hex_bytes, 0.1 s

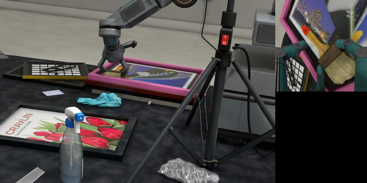R -52 524 1865, 10 77 63, -12 64 -76, 71, tips 0 -42 147, 39 20 147, -39 21 147. Camera 626, 3 32 95, 100 -8 0

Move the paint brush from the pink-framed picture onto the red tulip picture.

8008027FB800800800A4C8008287F87CD7E57F38367E47F3
